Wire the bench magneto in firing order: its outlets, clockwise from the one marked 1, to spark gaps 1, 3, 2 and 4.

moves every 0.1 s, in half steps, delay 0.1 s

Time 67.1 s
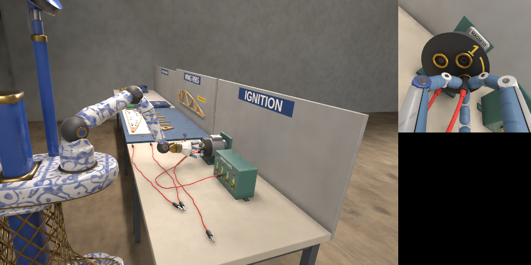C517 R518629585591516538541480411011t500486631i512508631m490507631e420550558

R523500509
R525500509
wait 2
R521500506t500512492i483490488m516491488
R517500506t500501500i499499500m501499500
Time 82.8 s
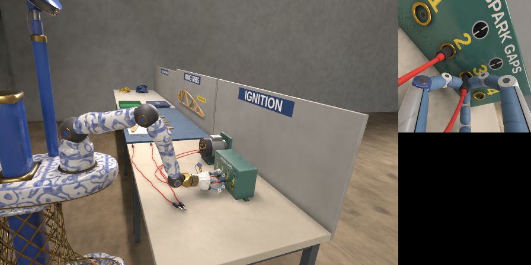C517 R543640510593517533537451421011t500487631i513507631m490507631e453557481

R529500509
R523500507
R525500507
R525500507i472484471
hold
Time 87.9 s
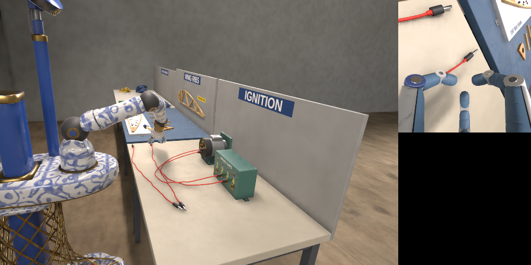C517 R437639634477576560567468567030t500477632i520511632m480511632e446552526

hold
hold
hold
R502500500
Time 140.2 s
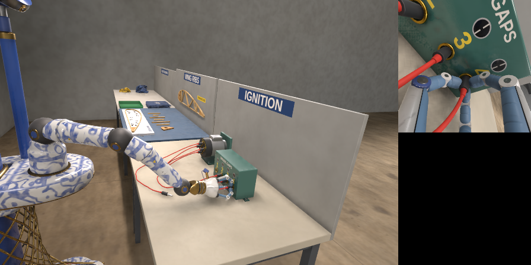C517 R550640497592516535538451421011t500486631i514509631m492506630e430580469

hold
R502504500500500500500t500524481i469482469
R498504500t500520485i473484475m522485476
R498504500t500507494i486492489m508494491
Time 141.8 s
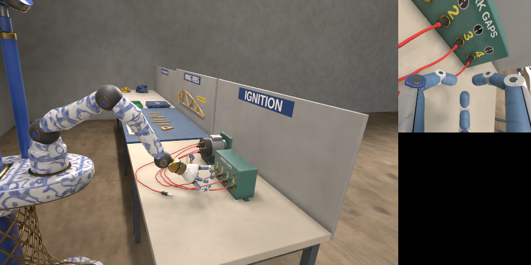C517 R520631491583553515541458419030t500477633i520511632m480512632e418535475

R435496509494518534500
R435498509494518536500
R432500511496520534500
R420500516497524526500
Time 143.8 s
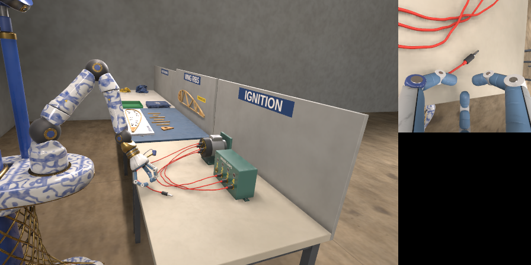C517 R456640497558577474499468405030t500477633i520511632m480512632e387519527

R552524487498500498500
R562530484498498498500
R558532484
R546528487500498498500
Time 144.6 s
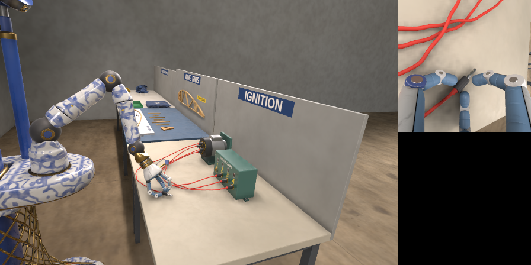C517 R473650493560575474500467406029t500478632i520511632m480512632e403530525

R500506498
hold
hold
R500506498t500504501i496498500m504497500
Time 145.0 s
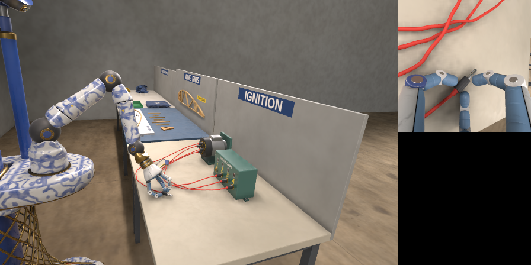C517 R473650493560576474500468405029t500478632i520511632m480512632e403530524

hold
R500508496i496497500m504497500
R500508496t500503500i496497500m504498500
R500508496t500503500i496497500m504498500
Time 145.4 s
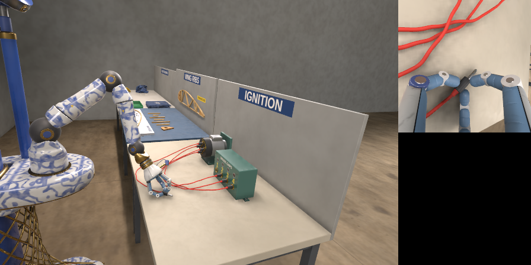C517 R473650493560576474500468405019t500483632i515509633m485509633e404530524

R500508496t500504500i496498500m504498500
Rt500500499i498499498m502498498
R500504496t500503498i495498496m506495495
R500492496t500505496i492496493m509493492
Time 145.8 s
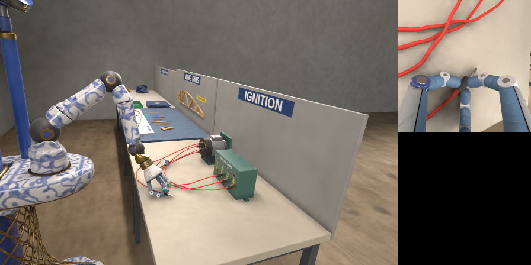C517 R473650493560576474500468405014t500484632i511506631m487509632e404531524

R502476500t500506496
R511456507498496500500t500507496i496498498m508493494
R522442518498492498500t500506497i501500503m505493496
R537452534498482498500
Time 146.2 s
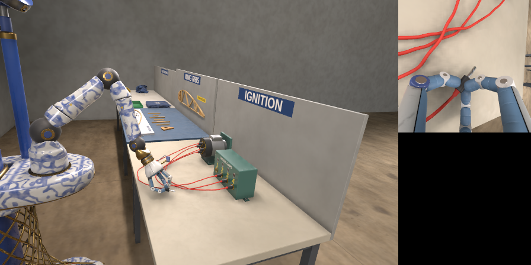C517 R475642494561575475503467406010t500484632i507504627m489509632e399526524

R551468552500470500500m505492495
R556482560500466500500
R558490562500464498500t500507496i499499501m506491494
R556496564502464498500t500508495i498499500m506490493
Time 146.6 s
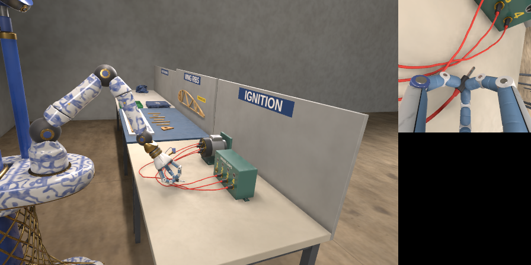C517 R487637507566575489524466409011t500484633i509505630m488509633e401524519

R558500564502464498500t500509494i497498499m507489492
R560502561502464498500i497498498m508489492
R562504561502464498500
R564506557504464498500
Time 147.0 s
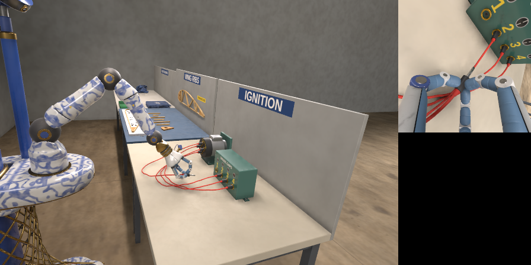C517 R500637521567574507547465419011t500484633i508504629m488508633e409528511

R567506553504464498500i498499500m508488491
R568508545502470498500
R566508537502480498500
R555508530504488498500t500509493i500499501
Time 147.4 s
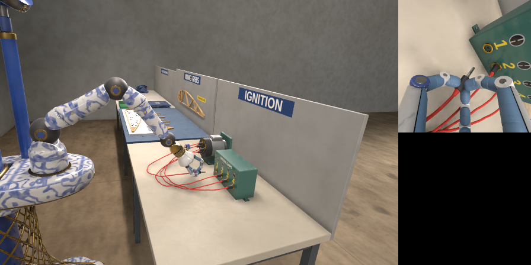C517 R515639531564574521563465430011t500483633i507504629m488508633e419538501

R540508518
R523504509
R508502503t500508494i502501502m506489492
Rt500507495i503502503m505491494
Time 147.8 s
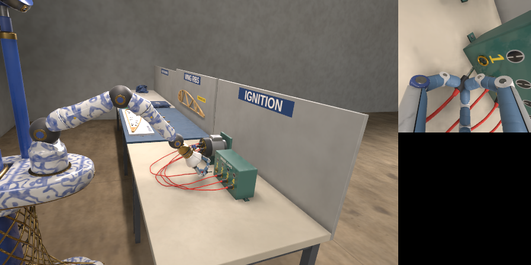C517 R521640534564573523564466431011t500483633i508504630m488508633e422543499

hold
Rt500508494i501501501
R502498500500502500500
R508496505500508496500
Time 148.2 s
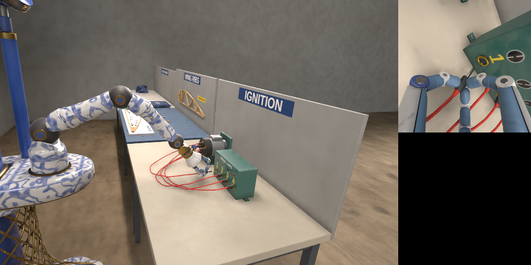C517 R521640534564573523564466431013t500483632i510506632m487508633e422543500

R517492510501514492500
R523494512501512494500t500508494i499499499
R523496510
R521500508i500499500
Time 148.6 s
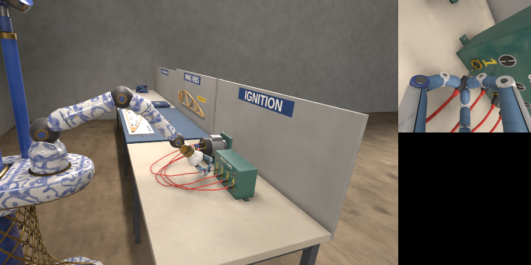C517 R525638536568570519557464426013t500484632i510505631m487508633e421545507

R517500506502500498500t500508495
R515500506505498487500
R510500503509498475500
R506500503509496471500t500506496i497499497m505493496e504508496
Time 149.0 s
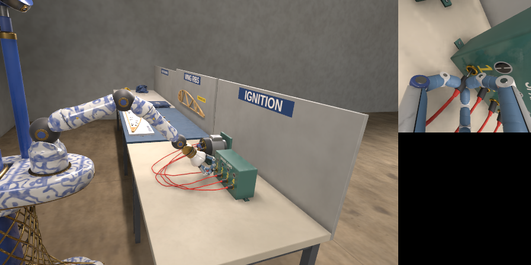C517 R529638537574563522554462425013t500484632i510505632m487508633e422548506

R504500500509496469500t500505497i498500498m504494497
R504500502511496469500
R502500500509496471500m505494496
R502500500506498481500t500506496i499499499m506493495
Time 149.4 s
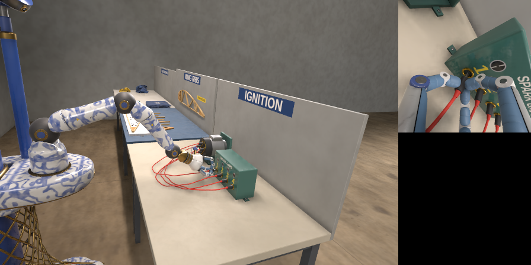C517 R530638537585544528548455424012t500484632i508505630m487509633e424551506

Rt500507497i497498498m509494494
Rt500506498i498499499m507495495
Rt500507497i498499499m508494494
Rt500507496i497498498m509492493
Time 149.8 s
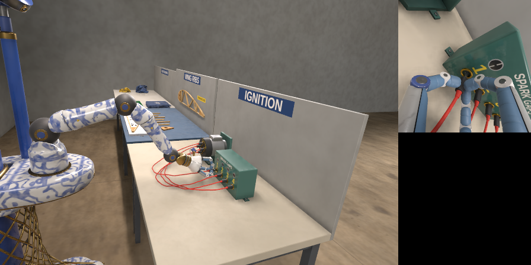C517 R530638537587540528546455424010t500484632i507504629m488510633e424552506

R502500500500500498500t500508496
R502502500503498488500t500505497i499500499m506493495
R500506500509496477500t500501499i504503502m501497498
R500514500511496471500t500498500i508505504m496499500
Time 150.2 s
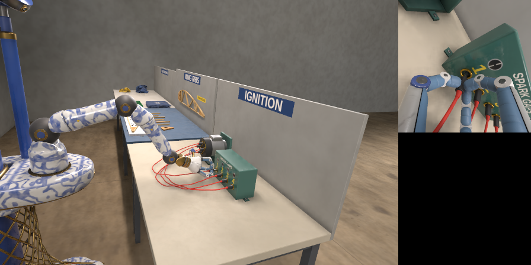C517 R530638538590532531543453423010t500484632i507504629m489510633e426555505

R498520500509498471500t500498500i509505504
R498514498506498483500t500498500i506503502m495499500
Rt500499500m497499500
R500500498500500498500m499500500
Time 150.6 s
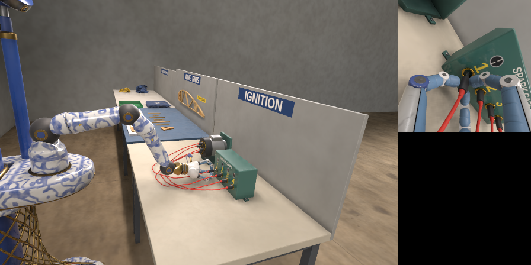C517 R530640537593518533538451421020t500482632i515509632m484509632e428563504

hold
Rm501500500
hold
Rt500503500i498499500m502499500
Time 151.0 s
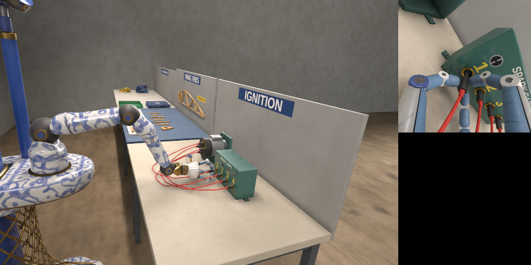C517 R530640537593518533537451422020t500482632i516509632m484509632e428563504

Rt500505500i496498500m504498500
Ri496498500m504498500
R500500500t500499500i496498500m504498500
Rt500500499i499500500m501499500
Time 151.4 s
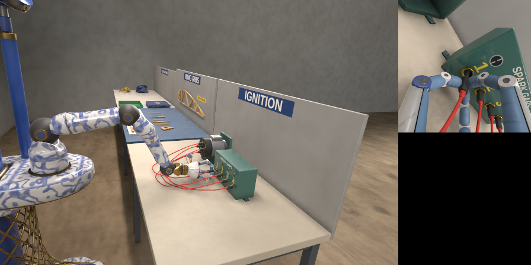C517 R530640537593518533538451422014t500485633i513507633m487508633e428563504

Rt500510493i488493490m512493490
Rt500519486i477487478m523487478
Rt500521484i474485472m526486473
Rt500521483i472484469m526484471
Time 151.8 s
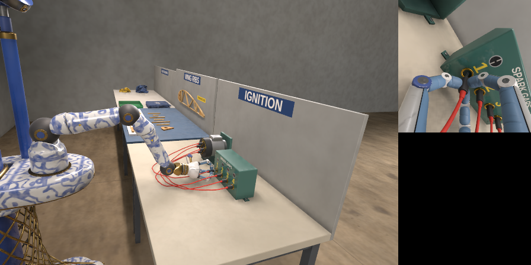C517 R530640538593517533537451422011t500487631i513507632m489507631e428563505

Rt500522482i471483467m526483470
hold
Ri471483466
R500504500
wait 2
R504502500
R508500503
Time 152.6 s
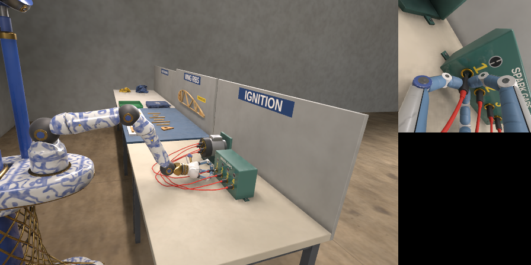C517 R530640538593517533537451421011t500487631i513507632m489507631e428563505

R513500505
R519500506
R523500507
R521500506
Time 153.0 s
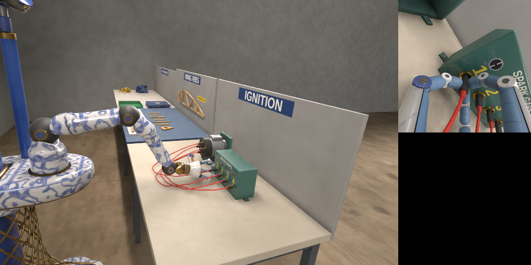C517 R532639539593517533537451422011t500487631i512508632m489507631e428565505

R525502509
R527502509
R521502506
R521502506i472483470m527484470
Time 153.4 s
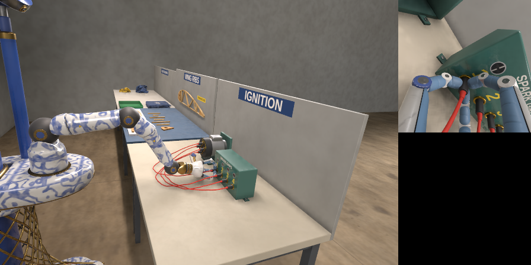C517 R535639540593517533537451422011t500487631i512508631m489507631e428567505

hold
hold
R518502504t500517487i477486479m522487479
R516502504t500506496i491494494m509495494
R512502503t500499500i499500500m501500500
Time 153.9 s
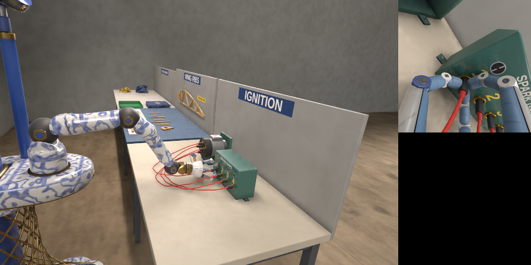C517 R535639540593517533537451422011t500486631i512507631m489506631e428567505

R508502501t500499500i501501500m499501500
R496498498t500498501
R479494492t500498500i502501500m498501500
R458484483500500504500t500495500i505503501m494503501
